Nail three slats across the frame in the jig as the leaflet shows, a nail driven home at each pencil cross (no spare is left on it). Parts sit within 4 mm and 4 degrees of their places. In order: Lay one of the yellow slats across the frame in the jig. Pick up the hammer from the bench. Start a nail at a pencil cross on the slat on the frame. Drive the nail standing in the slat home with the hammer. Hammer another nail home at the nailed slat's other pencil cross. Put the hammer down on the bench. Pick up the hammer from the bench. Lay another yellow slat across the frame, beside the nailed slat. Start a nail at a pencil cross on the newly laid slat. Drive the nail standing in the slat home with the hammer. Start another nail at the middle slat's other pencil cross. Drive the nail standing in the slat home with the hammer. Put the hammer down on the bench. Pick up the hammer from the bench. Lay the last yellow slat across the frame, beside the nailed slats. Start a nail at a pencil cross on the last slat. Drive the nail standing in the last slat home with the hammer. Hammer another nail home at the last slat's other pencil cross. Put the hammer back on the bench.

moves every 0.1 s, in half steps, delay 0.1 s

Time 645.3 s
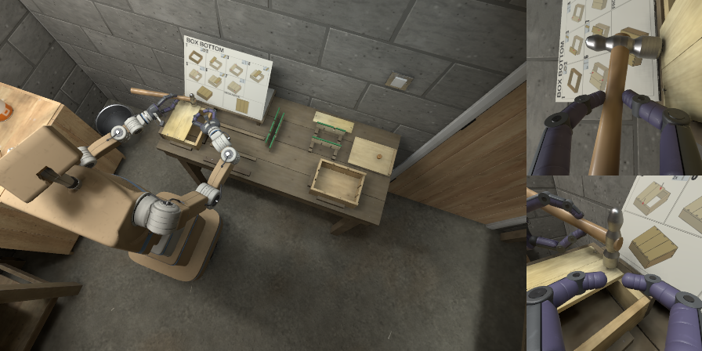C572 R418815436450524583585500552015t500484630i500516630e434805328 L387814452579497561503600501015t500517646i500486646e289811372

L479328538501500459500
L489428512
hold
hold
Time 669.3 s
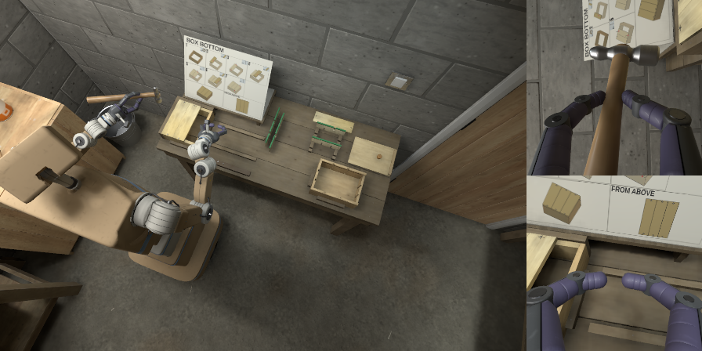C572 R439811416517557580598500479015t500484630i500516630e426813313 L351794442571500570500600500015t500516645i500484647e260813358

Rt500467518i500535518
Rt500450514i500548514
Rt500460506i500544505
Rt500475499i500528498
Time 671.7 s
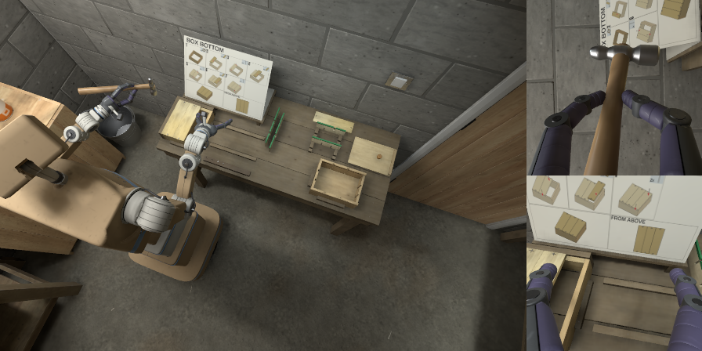C572 R439795416517557580598500479126t500425646i500573646e410798315 L351778443571500570500600500015t500516645i500484647e262797357

B498484500
B498479500
B498474500
B498469500
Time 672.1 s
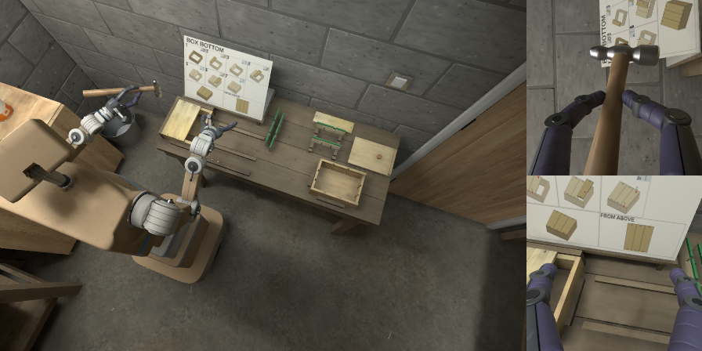C572 R446794412518557580598500479126t500425646i500573646e416798312 L358777439571500570500600500015t500516645i500484647e268797354

B498465500
B497461500
B496456500
B496452499
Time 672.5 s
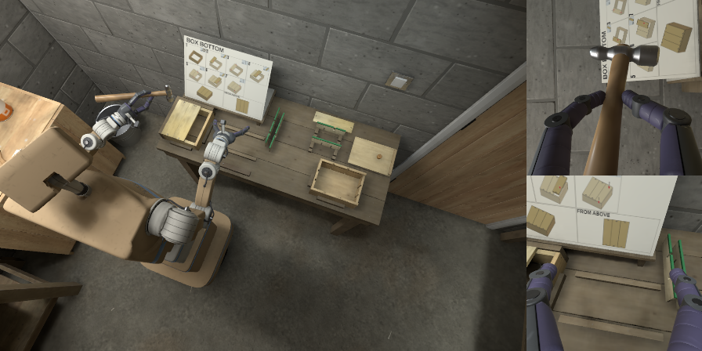C572 R460795406518557580598500479126t500425646i500573646e429798306 L373778433571500570500600500015t500516645i500484647e281797348

B496449499
B496445500
B495441500
B495437500
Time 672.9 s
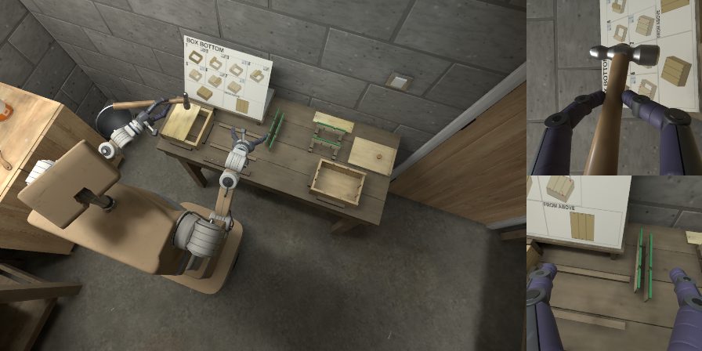C572 R481795396518557580598500479126t500425646i500573646e450798296 L393778423571500570500600500015t500516645i500484647e301797339

B495436500
B495434500
Lt500474487i500539474 B494431499
B494430499
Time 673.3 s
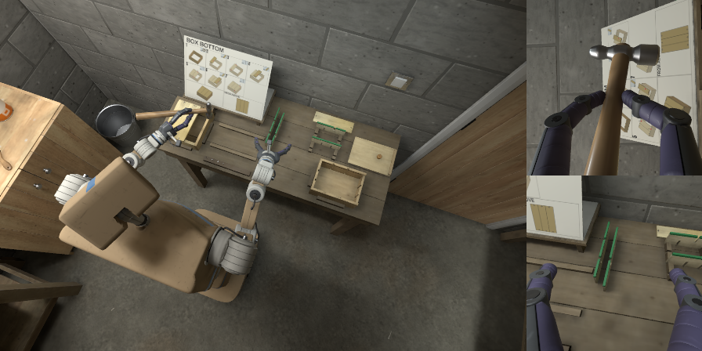C572 R511795382518557580598500479126t500425646i500573646e482798281 L423777409571500570500600500015t500516645i500484647e334797323

B495429500
B495428500
B494427500
B494427500
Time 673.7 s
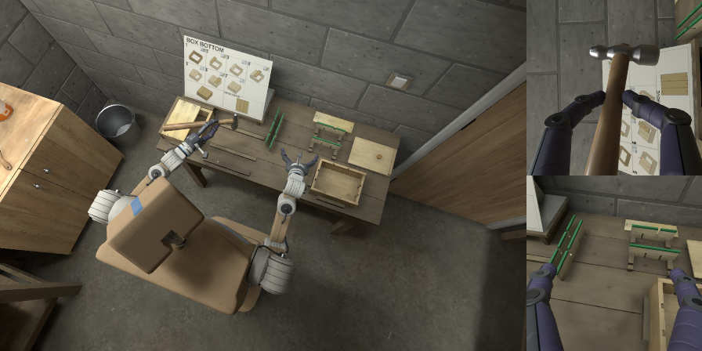C572 R536795371518557580598500478126t500425646i500573646e503798271 L448778398571500570500600500015t500516645i500484647e355797314

B494425500
B494427499
B494428499
B495431500
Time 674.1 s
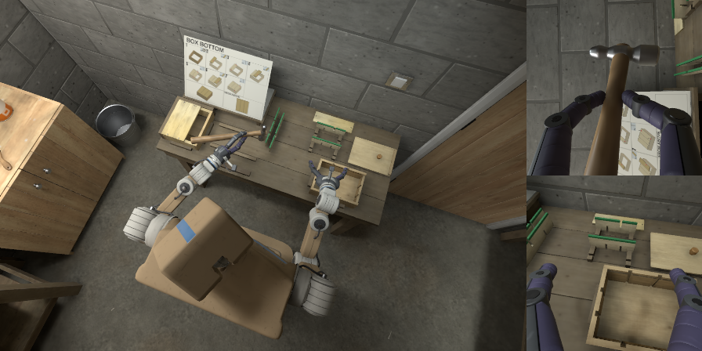C572 R566795356518557580598500478126t500425646i500573646e533798257 L478777384571500570500600500015t500516645i500484647e384797300

B495432500
B494432500
B494434500
B495438500
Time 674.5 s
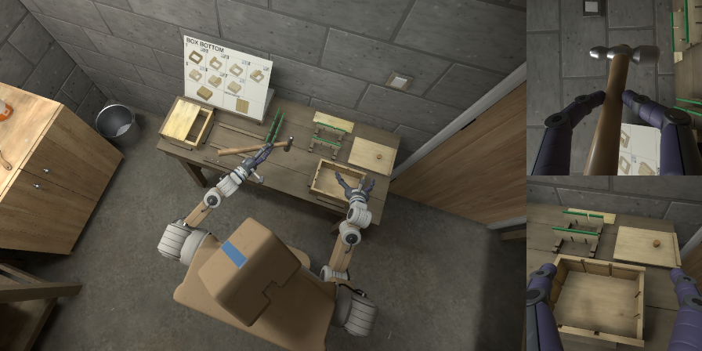C572 R596795342518557580598500478126t500425646i500573646e566798242 L508777369571500570500600500015t500516645i500484647e418797284

B496440499
B496445499
B496448500
B496451500
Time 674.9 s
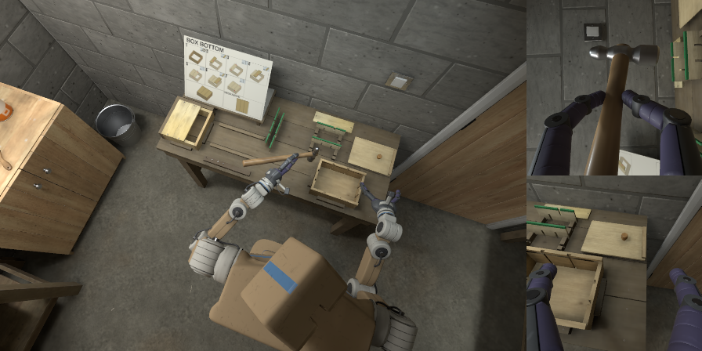C572 R616795333518557580598500478126t500425646i500573646e584798233 L528777360572500570500600500015t500516645i500484647e436797276

B496455500
B497460500
B497463500
B497467500
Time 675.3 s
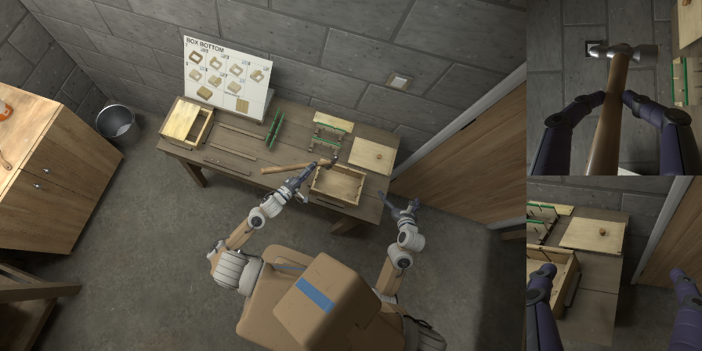C572 R633795325518557580598500478126t500425646i500573646e601798225 L545777352572500570500600500015t500516645i500484647e453797268

B498473500
B499478500
B499482500
B499487500
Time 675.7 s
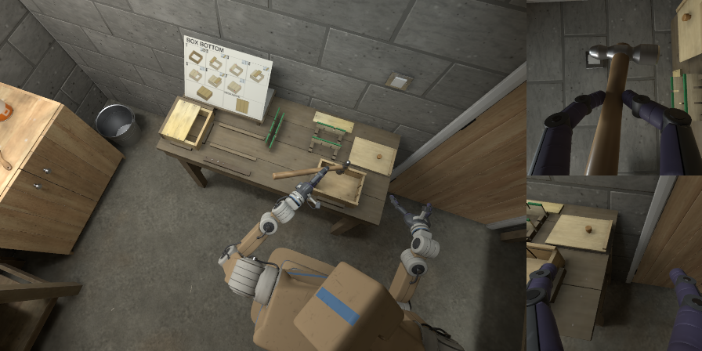C572 R643795320518557580598500478126t500425646i500573646e613798220 L556777347572500570500600500015t500516645i500484647e465797263

B499493500
hold
hold
hold
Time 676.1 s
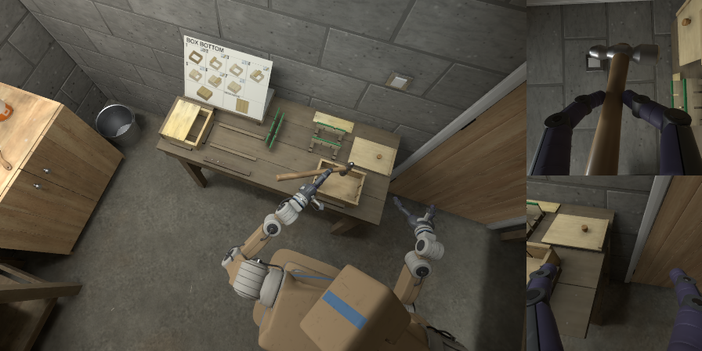C572 R646795319518557580598500478126t500425646i500573646e616798218 L558777346572500570500600500015t500516645i500484647e468797261

hold
hold
hold
Le489494514
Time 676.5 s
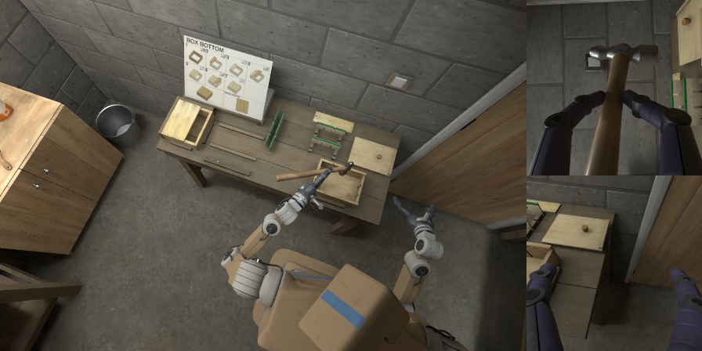C572 R646795319518557580598500478126t500425646i500573646e616798218 L558777346572500570500600500015t500516645i500484647e468797261

Le473486529
Le467480538
L498498500e467476538
L476512517497498495500e465478527
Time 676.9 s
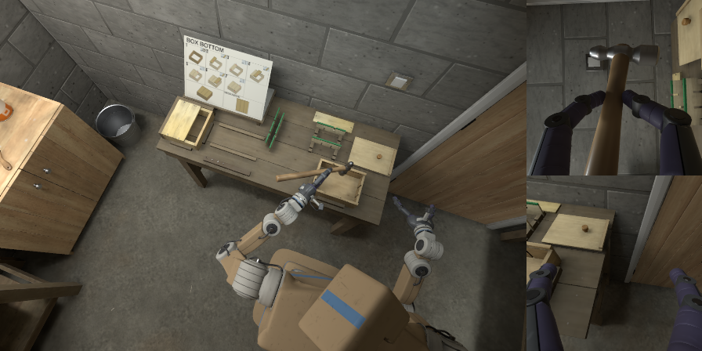C572 R645795319518557580598500478126t500425646i500573646e616798218 L558777346572500570500600500015t500516645i500484647e463795266

L447532541494494490500e465482508
L432544554491492486500e469486501
L427544557491490486500
L428546555491490488500
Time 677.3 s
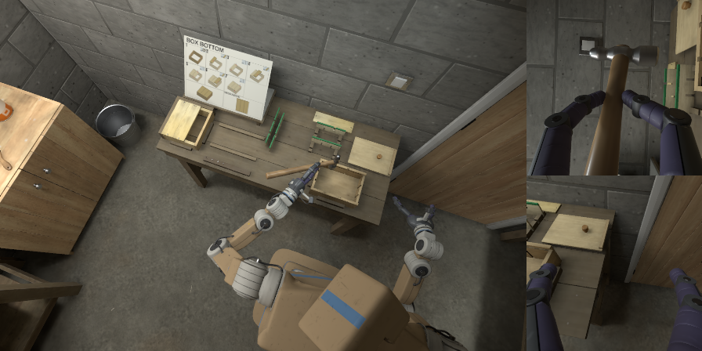C572 R645795319518557580598500478126t500425646i500573646e616798218 L546786356568499573508600494015t500516645i500484647e455791269

L430544556491490488500
L431544558491490486500
L432544556491490486500
L435546553491490488500
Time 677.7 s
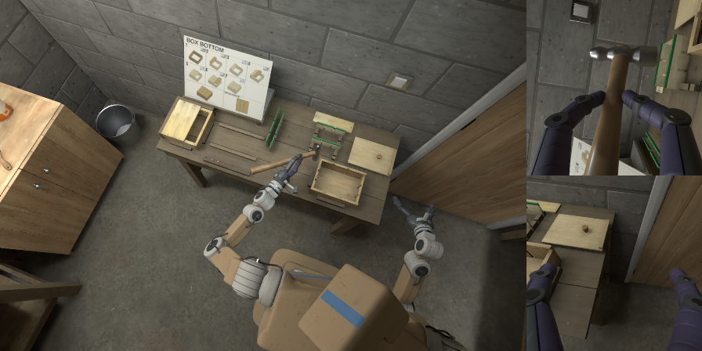C572 R645795319518557580598500478126t500425646i500573646e616798218 L530796369563498578518598488015t500516645i500484647e453789269

L442548548491488488500
L466542531491480488500
L493530511492472492500
L509524496491466494500
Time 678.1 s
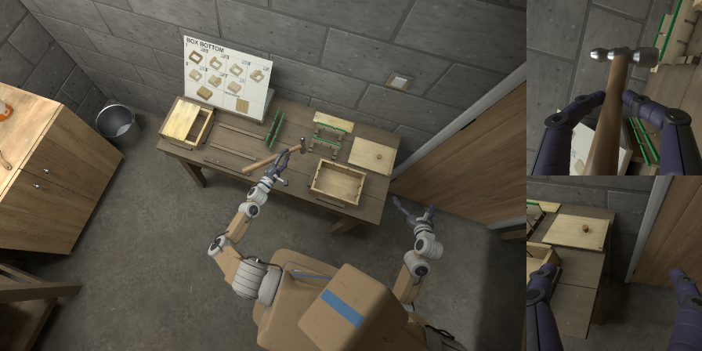C572 R645795319518557580598500478126t500425646i500573646e616798218 L520807378553499585528595484015t500516645i500484647e456790270

L516524491491464494500
L519526490491464494500
L519528490491466494500
L516528491492468490500
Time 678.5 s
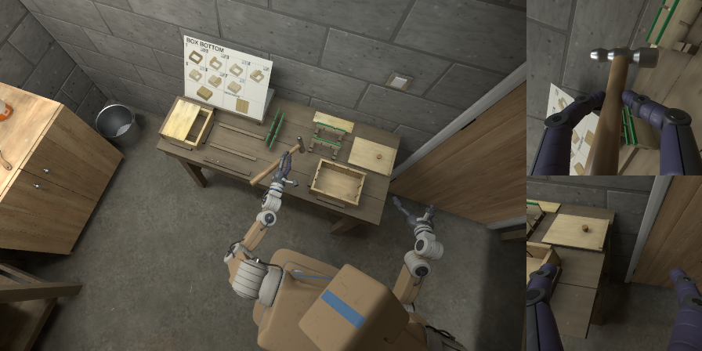C572 R645795319518557580598500478126t500425646i500573646e616798218 L522814378529503596536592486015t500516645i500484647e470797264

L514524493491470488500
L510524494489472483500
L505526495488474479500
L503526497487474476500
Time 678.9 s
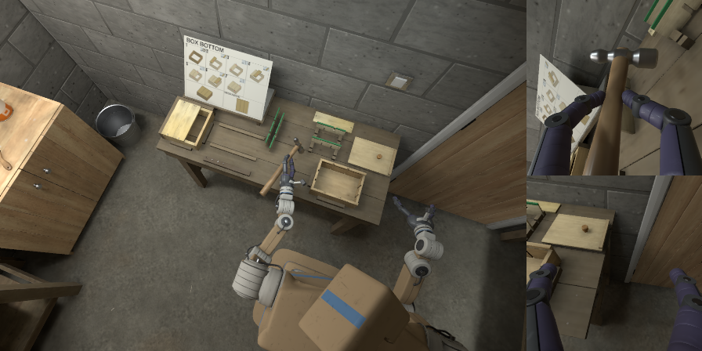C572 R646795319518557580598500478126t500425646i500573646e616798218 L524821377509509599548587488015t500516645i500484647e487800261

L502526498487474476500
L502526498486476478500e555486519
L500526498488476479500e550484522
L498522498489480477500e539486517
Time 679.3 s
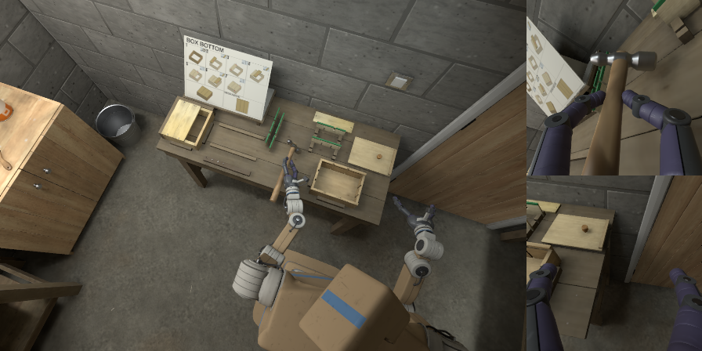C572 R646795319518557580598500478126t500425646i500573646e616798218 L523828377492519598564576490015t500516645i500484647e501798262

L496516499488486473500
L494510501487492468500
L492506500487498468500
L489504502489500469500
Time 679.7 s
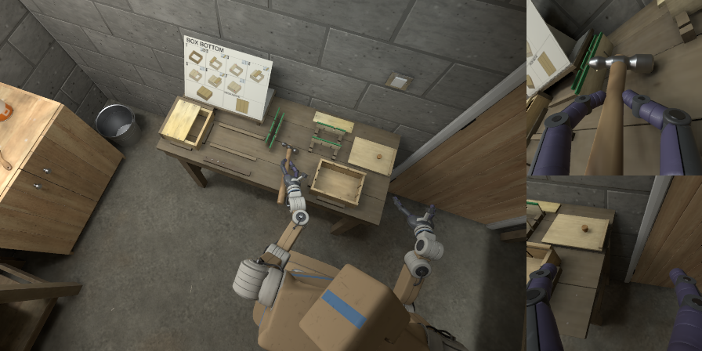C572 R646795319518557580598500478126t500425646i500573646e616798218 L522833377488531594580560490015t500516645i500485646e506796264

L487506501489500467500
L489506502489500467500
L491506502489500467500
L492508500489500467500
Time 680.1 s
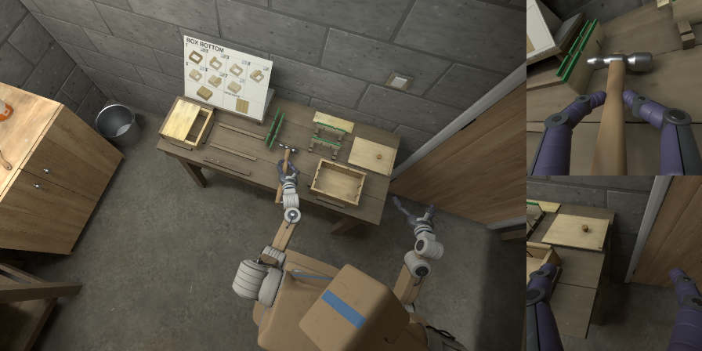C572 R646795319518557580598500478126t500425646i500573646e616798218 L520835378497541591592537486015t500517645i500485646e502797262

L492510500487502466500
L492510500487502466500
L492510500489500469500
L494512501490500471500
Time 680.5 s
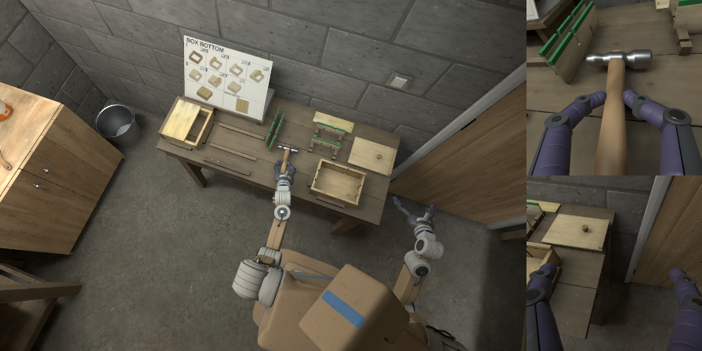C572 R645795319518557580598500478126t500425646i500573646e616798218 L519838379509549587598511483015t500517645i500485646e499798262

L496514501491502475500
L496512499495502485500
hold
L500498498498500502500
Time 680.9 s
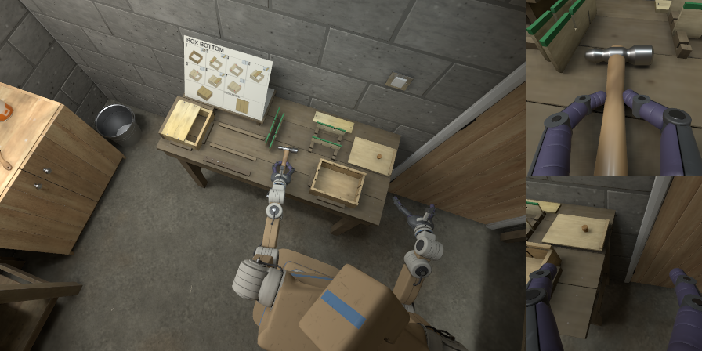C572 R645795319518557580598500478126t500425646i500573646e616798218 L518841379517551584598495483015t500517645i500485646e497798263

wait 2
L500498498t500476489i500533481
Lt500490496i500515494
L500498498500500500500t500501500i500499500
Lt500503500i500498500
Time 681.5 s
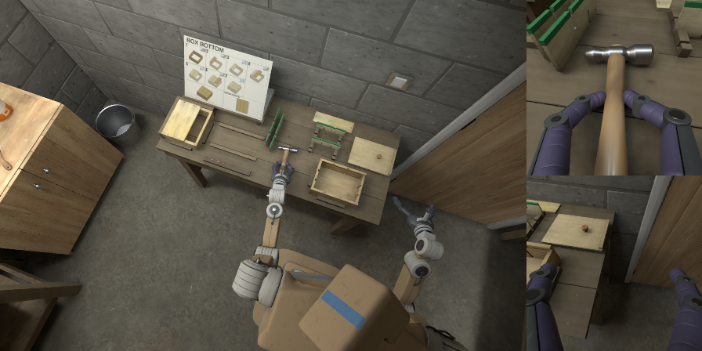C572 R646795319518557580598500478126t500425646i500573646e616798218 L518841379517552584598496483016t500517645i500484646e497798264

Lt500505500i500496500
Lt500511500i500489500
Lt500509500i500488500
Li500492500
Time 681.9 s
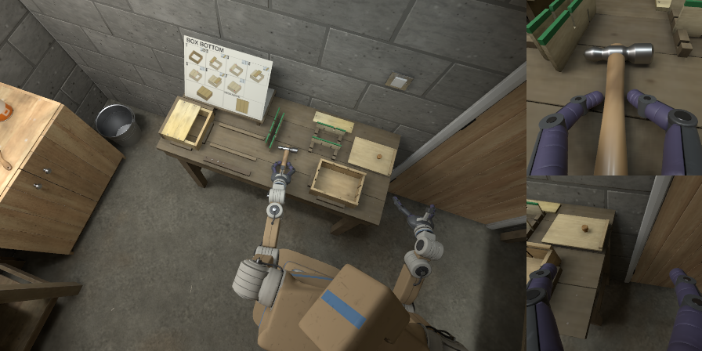C572 R646795319518557580598500478126t500425646i500573646e616798218 L518842379517552584598496483036t500527646i500475646e497798264

L498496498t500501500
hold
hold
L500494498491502504500
L500492498480506508500
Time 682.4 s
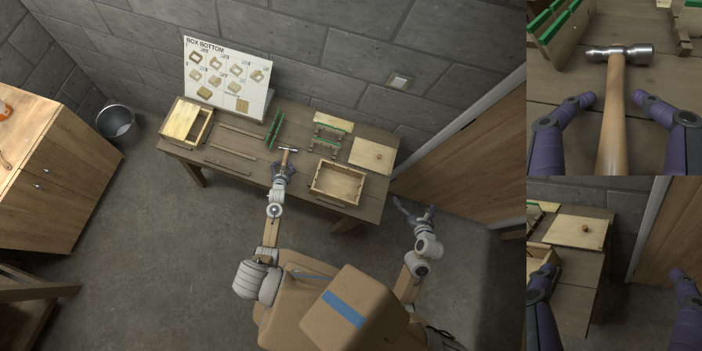C572 R646795319518557580598500478126t500425646i500573646e616798218 L518842379517553583598496483040t500528646i500472646e497798264

L500490500475508509500
L500490500475508509500
L502492498475508509500
L502492498475508509500
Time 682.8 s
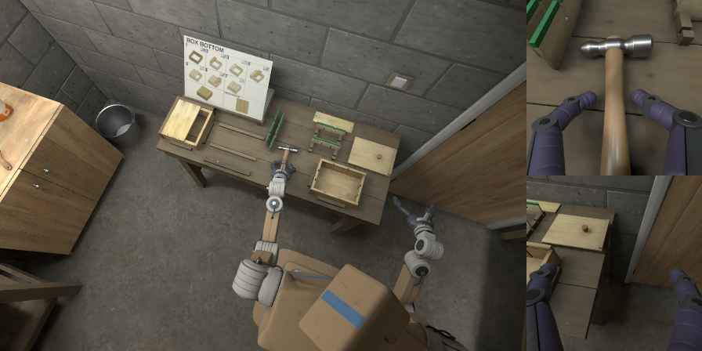C572 R646795319518557580598500478126t500425646i500573646e616798218 L518841379517567572597499478040t500528646i500472646e497797268

hold
L498494498
hold
L500496498500500500500
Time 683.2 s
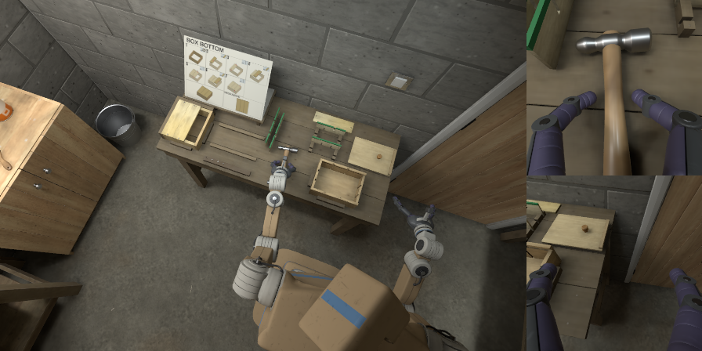C572 R645795319518557580598500478126t500425646i500573646e616798218 L518840379517574565597500475040t500528646i500472646e497795273

hold
hold
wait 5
L501498496
hold
